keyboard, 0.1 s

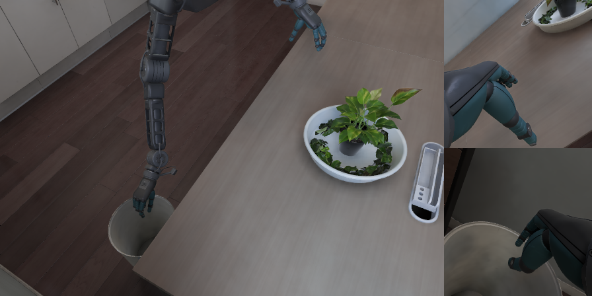R -351 1155 639, -10 90 -43, -40 -43 -81, 14, tips 15 26 124, 15 67 125, 6 44 74, -10 40 66. L 292 705 1105, -1 100 -1, -82 0 58, 96, tips 15 12 123, 21 -106 124, 4 -106 125, -13 -107 122. Base. Camera 1558, -3 77 64, 100 4 0

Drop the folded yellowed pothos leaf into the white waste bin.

R> d7 r16 w4
